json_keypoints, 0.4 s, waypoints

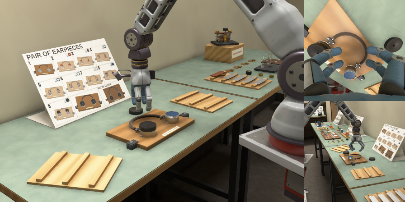R 475 -509 897, 0 0 -100, -35 -94 0, 56, tips 18 -36 136, 18 36 136, -18 36 136, -18 -36 135. Camera 1047 502 1336, -49 -80 -34, -85 53 -2
{"arm": {"points": [475.3, -508.6, 1017.2, 488.0, -473.2, 897.1, 461.5, -544.3, 897.3], "thumb": [18.0, -35.9, 135.7], "index": [18.4, 36.0, 135.7], "middle": [-18.4, 36.1, 135.7], "ring": [-18.4, -36.1, 135.4]}}

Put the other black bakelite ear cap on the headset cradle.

{"arm": {"points": [460.0, -550.4, 1007.6, 445.6, -515.3, 887.6, 473.6, -585.8, 887.6], "thumb": [18.0, -35.7, 135.5], "index": [18.4, 35.6, 135.2], "middle": [-18.4, 35.9, 134.8], "ring": [-18.4, -35.8, 135.1]}}
